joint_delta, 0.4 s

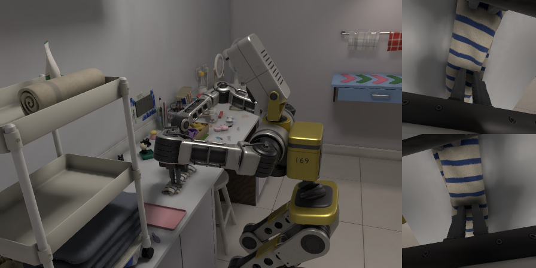R joints 106 12 -108 90 106 -76 -19, 433 -3 790, 0 0 -100, 100 4 0, 13. L joints 107 31 -110 104 102 -76 -18, 424 103 786, 0 0 -100, -100 -4 0, 13. Torso joints 234. Base. Camera -159 1219 1492, 35 -86 -37, -93 -36 -6

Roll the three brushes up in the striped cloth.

R502505500522497505516500 L502506500525496502519499 B500500500
